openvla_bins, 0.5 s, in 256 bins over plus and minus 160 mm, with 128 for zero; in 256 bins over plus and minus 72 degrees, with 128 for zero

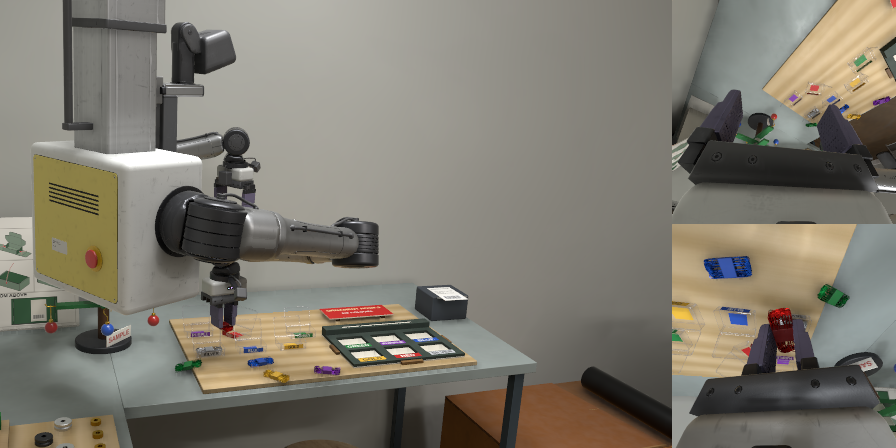R -267 227 1755, -6 98 21, -77 8 -63, 24. L -282 -57 2053, -7 97 22, 79 18 -59, 94. Base. Camera 1493, 7 -97 -22

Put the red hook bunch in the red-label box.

134 110 217 130 110 124 56 128 128 128 128 128 128 255 128 128 128
